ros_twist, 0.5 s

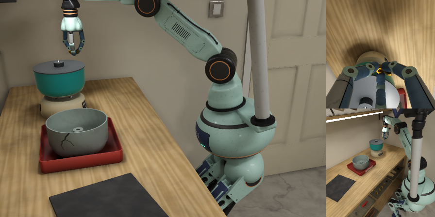R 519 -310 228, 0 -1 -100, -75 66 -1, 10, tips 0 -12 147, 9 5 146, -13 8 147. Base. Camera 568 1246 585, -26 -89 -38, -96 28 0

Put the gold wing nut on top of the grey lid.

twist: {linear: {x: 0.063, y: 0.116, z: 0.024}, angular: {x: 0.00, y: 0.00, z: 0.22}}
gripper: {position: 0.000}
thumb: {thumb_x: 0.000, thumb_y: 0.000, thumb_z: 0.000}
index: {index_x: 0.000, index_y: 0.000, index_z: 0.000}
middle: {middle_x: 0.000, middle_y: 0.000, middle_z: 0.000}
cmd_vel: {linear: {x: 0.000, y: 0.000}, angular: {z: 0.000}}
